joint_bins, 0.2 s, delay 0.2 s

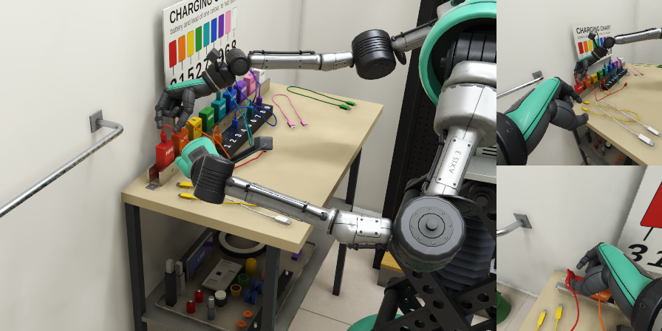R joints 58 -2 -48 48 40 -37 45, 673 114 129, 6 62 -78, 100 0 7, 14, tips 15 26 125, 15 67 125, 7 44 74, -9 40 66, -21 39 59. L joints -1 50 9 96 113 -62 -41, 456 300 162, 7 -62 -78, -78 45 -43, 14, tips 15 -27 125, 15 -68 126, 7 -43 74, -10 -41 66, -21 -39 60. Torso joints 309. Base. Camera 17 1188 744, 33 -80 -50, -91 -40 4

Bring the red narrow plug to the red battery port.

131 128 120 124 133 133 130 38 128 128 128 128 128 128 128 128 128 128 128 128 128 128 128 128 128 128 128 128 128 128 36 128 128 128 128 128 128 128 128 128 128 128 128 128 128 128 128 128 128 128
